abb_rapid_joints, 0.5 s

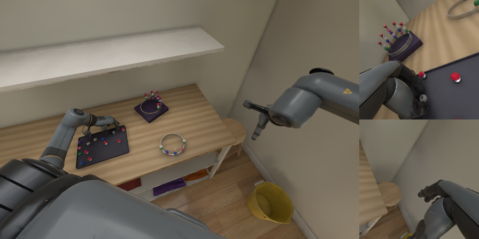R joints 70 70 -65 118 -125 81 -98, 520 -144 1073, 0 0 -100, 96 -28 0, 96, tips 17 -13 122, 29 106 123, 6 107 125, -18 107 121. L joints -6 41 25 55 -100 65 97, 409 571 808, -2 0 -100, -90 44 2, 22, tips 17 -28 124, 25 -66 125, 6 -66 125, -13 -40 66. Torso joints 751. Camera 121 28 1500, 58 23 -78, 36 -93 0
T_ROB_R: MoveAbsJ [69.7,70.5,-65.2,118.5,-125.3,81.2,-97.7], vmax, fine, tool0;
T_ROB_R: g_MoveTo 96.0;
T_ROB_R: Set_thumb [16.9,-12.7,121.9];
T_ROB_R: Set_index [29.1,106.0,123.5];
T_ROB_R: Set_middle [5.6,107.0,124.6];
T_ROB_R: Set_ring [-18.0,106.8,121.1];
T_ROB_L: MoveAbsJ [-6.4,41.5,24.6,54.9,-100.2,65.1,96.8], vmax, fine, tool0;
T_ROB_L: g_MoveTo 22.0;
T_ROB_L: Set_thumb [16.8,-27.7,123.8];
T_ROB_L: Set_index [25.3,-66.4,124.9];
T_ROB_L: Set_middle [5.6,-65.9,125.2];
T_ROB_L: Set_ring [-13.1,-40.0,66.5];
Set_torso [751.3];

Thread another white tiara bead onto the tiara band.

T_ROB_L: MoveAbsJ [-5.8,41.1,24.2,53.5,-100.0,64.3,95.7], vmax, fine, tool0;
T_ROB_L: g_MoveTo 22.5;
T_ROB_L: Set_thumb [16.9,-27.5,124.0];
T_ROB_L: Set_index [25.7,-65.8,124.7];
T_ROB_L: Set_middle [5.6,-66.0,125.1];
T_ROB_L: Set_ring [-13.1,-40.0,66.6];
